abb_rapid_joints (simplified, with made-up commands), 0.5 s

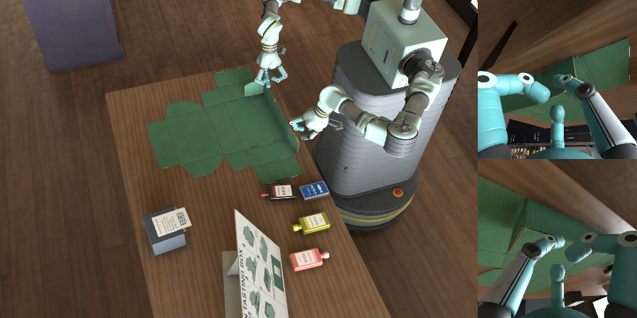R joints 93 34 -89 101 -112 93 128, 512 -92 96, 7 25 -97, -4 97 25, 11, tips 0 3 145, 16 10 108, -16 9 108. L joints 103 50 -104 124 -122 81 143, 470 182 79, 27 -16 -95, 3 99 -16, 10, tips 0 0 146, 17 -10 108, -16 -10 108. Torso joints 246. Base. Camera 1092 1307 1586, -19 -58 -80, -95 30 1
T_ROB_R: MoveAbsJ [93.3,34.1,-88.5,101.3,-112.3,92.8,127.8], v10, fine, tool0;
T_ROB_R: g_MoveTo 11.3;
T_ROB_R: Set_thumb [0.0,3.0,144.9];
T_ROB_R: Set_index [16.1,9.9,108.4];
T_ROB_R: Set_middle [-16.5,9.4,108.0];
T_ROB_L: MoveAbsJ [102.5,49.6,-103.7,124.2,-122.4,81.3,143.3], v10, fine, tool0;
T_ROB_L: g_MoveTo 9.5;
T_ROB_L: Set_thumb [0.0,0.1,146.5];
T_ROB_L: Set_index [16.6,-9.7,108.2];
T_ROB_L: Set_middle [-16.4,-9.7,108.2];
Set_torso [246.0];
Set_base [0.0,0.0,0.0];

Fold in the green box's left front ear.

T_ROB_R: MoveAbsJ [92.7,33.9,-89.0,101.2,-112.7,92.5,127.9], v10, fine, tool0;
T_ROB_R: g_MoveTo 20.1;
T_ROB_R: Set_thumb [0.0,-15.7,153.5];
T_ROB_R: Set_index [16.2,10.0,108.3];
T_ROB_R: Set_middle [-16.6,9.4,107.9];
T_ROB_L: MoveAbsJ [96.8,44.6,-100.1,103.2,-108.4,74.6,127.0], v200, fine, tool0;
T_ROB_L: g_MoveTo 9.6;
T_ROB_L: Set_thumb [0.0,-0.2,146.4];
T_ROB_L: Set_index [16.1,-9.3,108.4];
T_ROB_L: Set_middle [-16.2,-9.4,108.9];
Set_base [0.0,-0.1,0.0];
